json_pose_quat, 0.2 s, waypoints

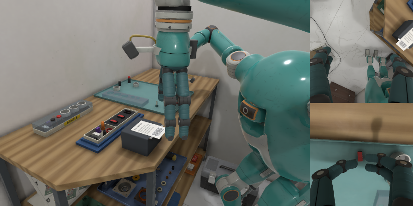R 337 -354 37, 0 0 -100, 48 88 0, 14, tips 0 -16 129, 12 15 131, -12 15 130. L 522 263 288, 0 0 -100, 0 -100 0, 126, tips 0 75 145, 12 -74 147, -12 -74 147. Base. Camera 597 598 462, -13 -90 -42, -99 13 3
{"right": {"position": [0.337, -0.354, 0.037], "rotation": [0.001, 0.247, 0.969, 0.001], "gripper": 0.014, "thumb": [0.000, -0.016, 0.129], "index": [0.012, 0.015, 0.131], "middle": [-0.012, 0.015, 0.130]}, "left": {"position": [0.522, 0.263, 0.288], "rotation": [0.000, 1.000, 0.001, 0.000], "gripper": 0.126, "thumb": [0.000, 0.075, 0.145], "index": [0.012, -0.074, 0.147], "middle": [-0.012, -0.074, 0.147]}, "base": [0.000, 0.000, 0.000]}

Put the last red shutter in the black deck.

{"right": {"position": [0.337, -0.353, 0.035], "rotation": [0.001, 0.248, 0.969, 0.001], "index": [0.012, 0.014, 0.131], "middle": [-0.012, 0.014, 0.130]}}
